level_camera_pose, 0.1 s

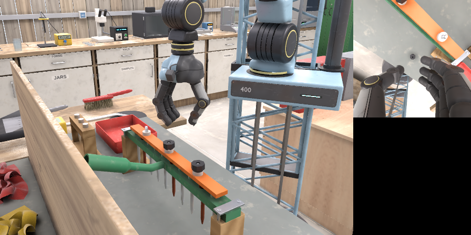R 12 317 833, -1 100 -1, -92 -1 39, 38, tips 0 -32 176, 30 29 178, 0 29 178, -30 30 178. Camera 495, 0 36 93, 100 1 0
R503579458499600499408499539038t500500500i500500500m500500500r500500500

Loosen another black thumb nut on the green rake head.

R502573454500600500427500568038
